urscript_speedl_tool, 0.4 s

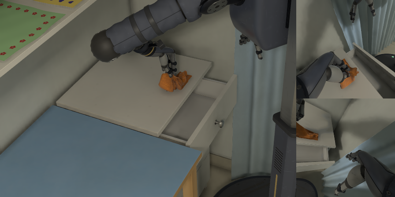R 293 1032 1565, 0 100 0, -41 0 91, 96, tips 15 -12 123, 21 106 124, 4 106 125, -13 107 122, -28 104 102. L -8 1085 1524, 22 96 -17, -65 1 -76, 0, tips 14 -39 125, 21 -52 126, 3 -53 126, -13 -48 122, -28 -49 110. Base. Camera 1962, -6 62 78, 100 9 0

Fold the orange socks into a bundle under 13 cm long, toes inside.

speedl(in_tool([0.000, 0.000, 0.000, 0.00, 0.00, 0.00]), a=5) # right
rq_move(0) # right
set_thumb([0.000, 0.000, 0.000]) # right
set_index([0.000, 0.000, 0.000]) # right
set_middle([0.000, 0.000, 0.000]) # right
set_ring([0.000, 0.000, 0.000]) # right
set_little([0.000, 0.000, 0.000]) # right
speedl(in_tool([-0.010, 0.155, 0.100, -0.10, -0.43, 0.56]), a=5) # left
rq_move(255) # left
set_thumb([0.000, 0.000, 0.000]) # left
set_index([0.000, 0.000, 0.000]) # left
set_middle([0.000, 0.000, 0.000]) # left
set_ring([0.000, 0.000, 0.000]) # left
set_little([0.000, 0.000, 0.000]) # left
set_base([0.000, 0.000, 0.000])
